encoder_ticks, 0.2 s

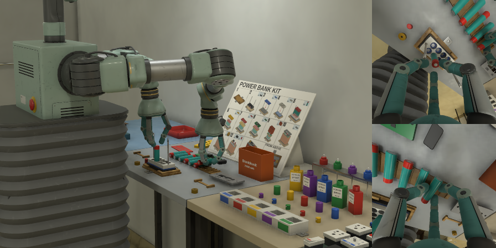R joints 94 20 -115 90 -107 76 -40, 520 -82 36, 0 3 -100, -6 -100 -3, 20, tips 0 -20 148, 15 9 147, -14 9 146. L joints 87 18 -93 125 -134 106 59, 367 17 102, 8 -4 -100, 96 -25 9, 25, tips 0 21 147, 17 -10 147, -17 -10 147. Torso joints 346. Base. Camera -588 -1786 577, 50 84 -20, 86 -51 -1
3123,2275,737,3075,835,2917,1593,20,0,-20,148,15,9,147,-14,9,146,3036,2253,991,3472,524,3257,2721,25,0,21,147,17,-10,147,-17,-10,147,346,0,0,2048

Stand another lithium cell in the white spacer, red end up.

3105,2331,811,3113,856,2888,1781,3,0,-12,144,7,4,143,-7,4,143,3084,2263,1046,3469,593,3284,2704,26,0,21,147,18,-10,147,-18,-11,147,346,0,0,2048
